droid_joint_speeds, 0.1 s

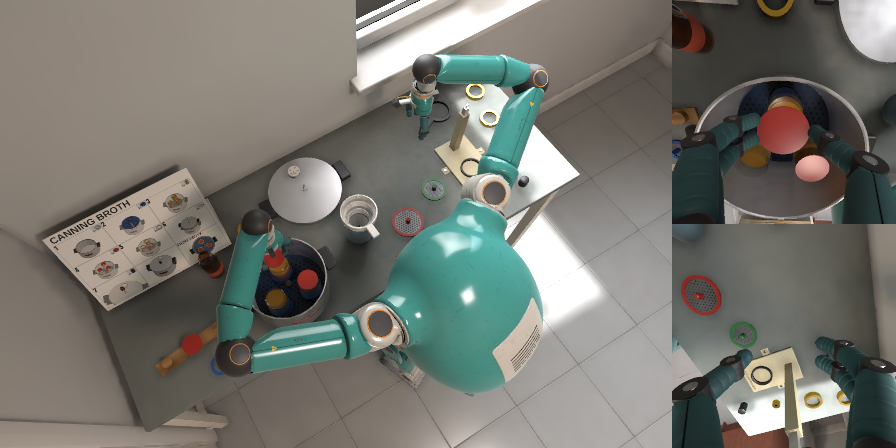R joints 143 104 -84 121 119 -104 86, 383 -324 215, 0 0 -100, 81 -59 0, 69, tips 0 -44 145, 12 43 147, -12 43 147. L joints 135 88 -86 118 -68 92 -49, 441 245 153, 0 0 -100, -31 -95 0, 51, tips 0 35 145, 12 -33 146, -12 -34 146. Torso joints 350. Base. Camera -45 428 1424, 30 -27 -92, -75 -66 -5

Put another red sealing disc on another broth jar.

[0.00, 0.00, 0.00, 0.00, 0.00, 0.00, 0.00, 0.45, 0.000, 0.000, 0.000, 0.000, 0.000, 0.000, 0.000, 0.000, 0.000, -0.18, 0.08, -0.02, 0.19, -0.15, -0.26, 0.05, 0.71, 0.000, 0.000, 0.000, 0.000, 0.000, 0.000, 0.000, 0.000, 0.000, 0.000, 0.000, 0.000, 0.00]
